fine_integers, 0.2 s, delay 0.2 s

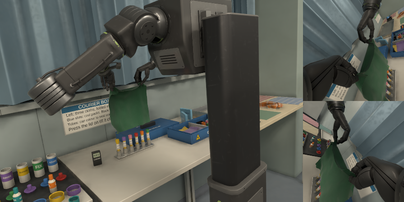R 431 -57 355, 19 17 -97, 70 66 25, 0, tips 14 39 101, 18 51 105, 3 52 105, -11 46 102, -23 47 92. L 430 114 356, 19 -17 -97, -71 65 -25, 0, tips 13 -36 103, 17 -48 106, 3 -47 106, -10 -41 102, -23 -43 92. Base. Camera -464 633 473, 76 -63 -19, -65 -75 -10
43083,-5676,35515,11972,27681,3522,0,1380,3873,10127,1821,5050,10490,343,5176,10528,-1070,4601,10222,-2295,4719,9175,42976,11402,35574,-12156,27620,-3548,0,1307,-3631,10322,1737,-4812,10574,338,-4691,10570,-1048,-4080,10228,-2320,-4273,9191,0,0,0

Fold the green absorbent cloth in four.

41042,-7305,30678,11998,27746,3451,0,1512,4958,9630,1730,3948,10079,362,4601,10276,-1071,4593,10223,-2264,4704,9175,40991,9900,30751,-12143,27648,-3539,0,1323,-4223,10126,1676,-4107,10376,321,-4292,10369,-1048,-4070,10228,-2327,-4265,9191,16,16,-1
